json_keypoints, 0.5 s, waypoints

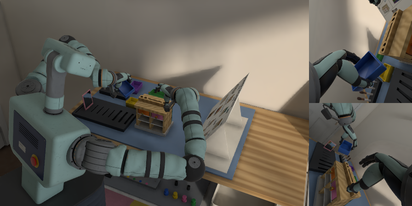R 540 -99 1012, 13 48 -87, 23 84 50, 68, tips 13 -1 105, 18 79 105, 3 80 105. L 500 108 999, 35 34 -87, -93 7 -35, 53, tips 12 -5 105, 18 -70 105, 3 -71 106. Base. Camera -301 -885 1799, 58 57 -58, 71 -70 2
{"right": {"points": [524.9, -156.7, 1115.8, 530.4, -135.7, 989.9, 550.3, -61.9, 1033.8], "thumb": [12.8, -1.1, 104.5], "index": [18.1, 79.4, 105.5], "middle": [3.0, 79.9, 105.4]}, "left": {"points": [457.3, 66.9, 1104.0, 465.7, 110.0, 986.5, 533.8, 105.1, 1012.3], "thumb": [12.2, -4.8, 104.6], "index": [18.0, -70.0, 105.4], "middle": [3.3, -70.7, 105.6]}, "base": [0.0, 0.0, 0.000]}

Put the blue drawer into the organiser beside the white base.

{"right": {"points": [524.6, -157.4, 1115.9, 530.2, -136.6, 989.9, 550.1, -62.7, 1033.9], "thumb": [12.9, -1.0, 104.6], "index": [18.1, 79.8, 105.5], "middle": [3.2, 80.2, 105.4]}, "left": {"points": [437.2, -40.2, 1061.7, 429.9, -24.4, 939.5, 487.1, -28.3, 949.4], "thumb": [11.8, -21.8, 103.6], "index": [17.0, -58.6, 104.2], "middle": [3.3, -65.7, 104.5]}, "base": [0.0, -0.1, 0.000]}
